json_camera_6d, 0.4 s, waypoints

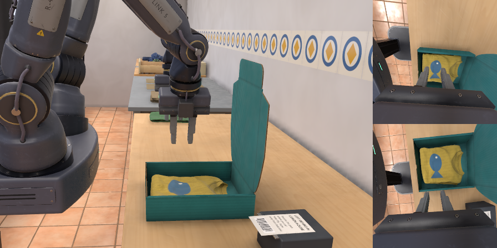R -11 32 863, -6 87 49, 99 0 12, 28. L -38 -23 1078, -2 99 16, 99 0 12, 30. Base. Camera 458, 3 -97 -25
{"right": {"position": [-0.011, 0.032, 0.863], "rotation": [-0.103, -0.493, 0.864, 0.993, 0.000, 0.118], "gripper": 0.028}, "left": {"position": [-0.038, -0.023, 1.078], "rotation": [-0.119, -0.162, 0.980, 0.993, -0.001, 0.121], "gripper": 0.030}, "base": [0.000, 0.000, 0.000]}

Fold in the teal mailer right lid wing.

{"right": {"position": [0.004, 0.017, 0.839], "rotation": [-0.098, -0.549, 0.830, 0.993, -0.001, 0.117], "gripper": 0.028}, "left": {"position": [-0.030, -0.048, 1.086], "rotation": [0.301, -0.205, 0.931, 0.954, 0.084, -0.289], "gripper": 0.030}, "base": [0.000, 0.000, 0.000]}
